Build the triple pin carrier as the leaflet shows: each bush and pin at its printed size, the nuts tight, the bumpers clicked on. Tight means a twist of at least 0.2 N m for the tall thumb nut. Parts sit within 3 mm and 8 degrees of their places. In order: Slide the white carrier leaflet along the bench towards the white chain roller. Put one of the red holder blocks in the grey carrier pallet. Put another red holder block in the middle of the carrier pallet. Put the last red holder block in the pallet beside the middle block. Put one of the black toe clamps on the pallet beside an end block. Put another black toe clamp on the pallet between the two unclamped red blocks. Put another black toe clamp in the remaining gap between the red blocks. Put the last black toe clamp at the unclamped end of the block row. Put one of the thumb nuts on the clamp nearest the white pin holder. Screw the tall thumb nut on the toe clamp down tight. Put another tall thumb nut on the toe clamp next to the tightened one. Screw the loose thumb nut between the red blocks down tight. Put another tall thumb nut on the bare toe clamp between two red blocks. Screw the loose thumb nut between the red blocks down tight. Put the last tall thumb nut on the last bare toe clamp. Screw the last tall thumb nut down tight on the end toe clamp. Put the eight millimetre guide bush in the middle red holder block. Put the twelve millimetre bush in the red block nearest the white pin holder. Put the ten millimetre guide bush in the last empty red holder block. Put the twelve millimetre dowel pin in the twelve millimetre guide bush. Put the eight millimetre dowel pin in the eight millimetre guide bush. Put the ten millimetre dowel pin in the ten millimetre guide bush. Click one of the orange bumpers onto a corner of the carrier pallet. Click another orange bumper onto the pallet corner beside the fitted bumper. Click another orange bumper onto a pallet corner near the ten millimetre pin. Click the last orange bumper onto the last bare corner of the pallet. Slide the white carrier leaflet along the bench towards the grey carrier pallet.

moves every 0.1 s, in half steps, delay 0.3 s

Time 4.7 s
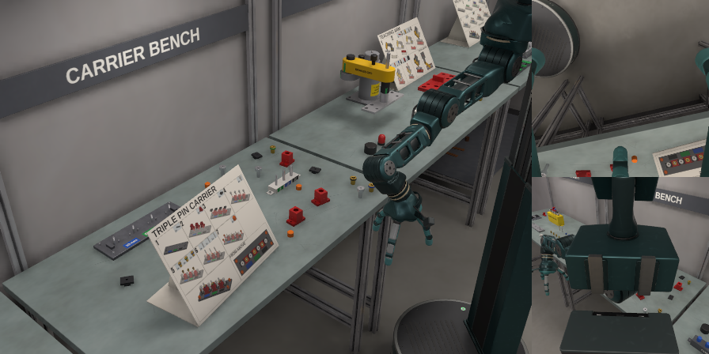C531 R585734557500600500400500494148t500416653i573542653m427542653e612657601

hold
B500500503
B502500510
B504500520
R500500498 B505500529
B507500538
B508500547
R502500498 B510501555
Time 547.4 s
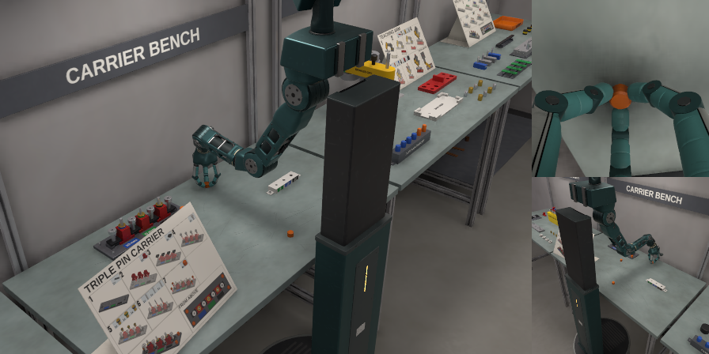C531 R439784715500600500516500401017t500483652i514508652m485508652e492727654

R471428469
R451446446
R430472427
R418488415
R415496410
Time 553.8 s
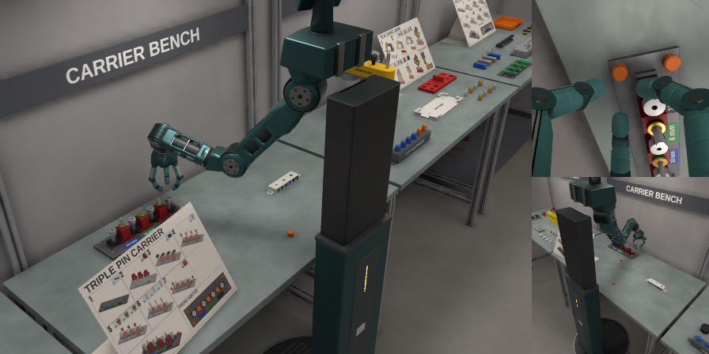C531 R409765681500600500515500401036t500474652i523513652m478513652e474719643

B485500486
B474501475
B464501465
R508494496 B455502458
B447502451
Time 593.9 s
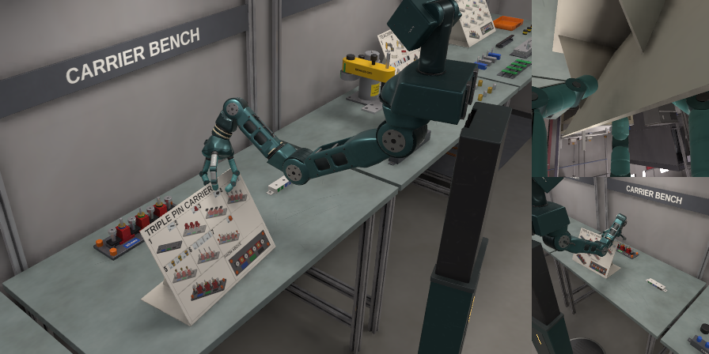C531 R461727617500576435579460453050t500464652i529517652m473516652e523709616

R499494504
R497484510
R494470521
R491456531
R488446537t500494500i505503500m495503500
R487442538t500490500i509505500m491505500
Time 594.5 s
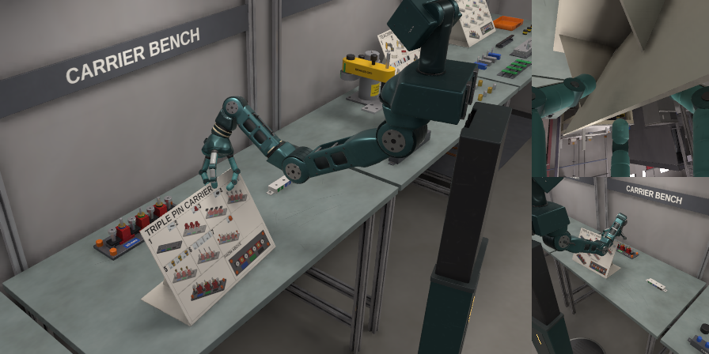C531 R460725618500576435579460453055t500464652i531518652m469518652e522708616

R487444538
R487446536502500501500
R490458528
R493474518
R495486509
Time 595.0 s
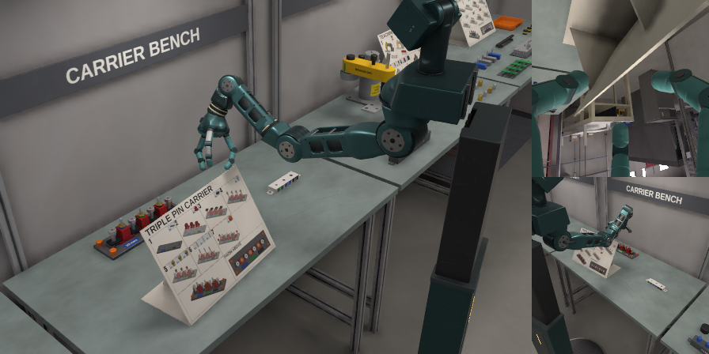C531 R457710628500576434579460454073t500455652i539522652m462522652e518689625

hold
hold
hold
hold
hold
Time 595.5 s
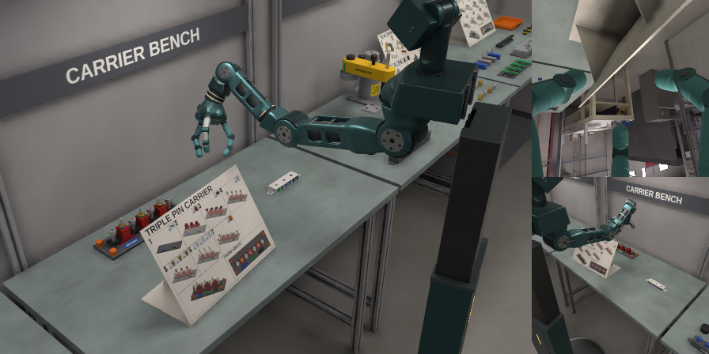C531 R455705632500576435579460453075t500455652i540523652m461523652e517684626

hold
hold
hold
hold
hold
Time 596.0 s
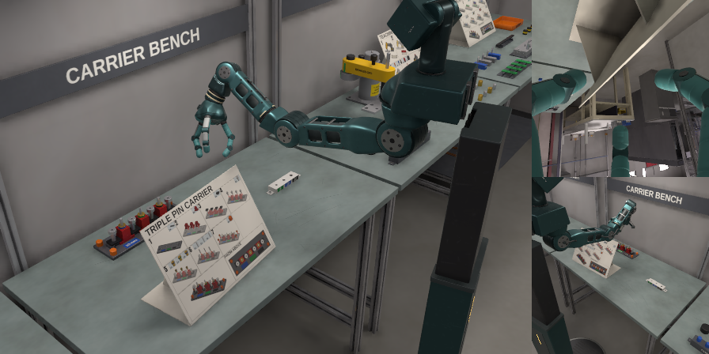C531 R455705632500576435579460453075t500455652i540523652m461523652e517684626

hold
hold
hold
hold
hold
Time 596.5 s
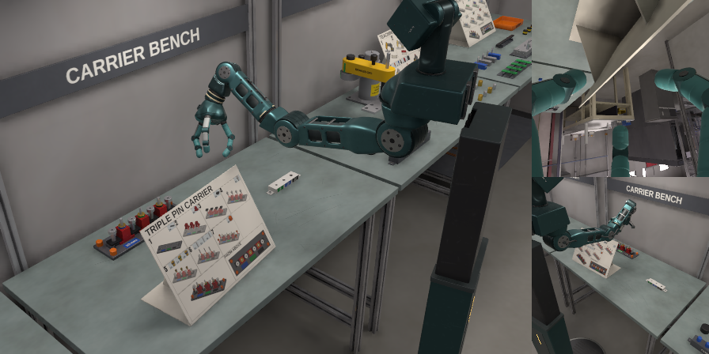C531 R455705632500576435579460453075t500455652i540523652m461523652e517684626

done
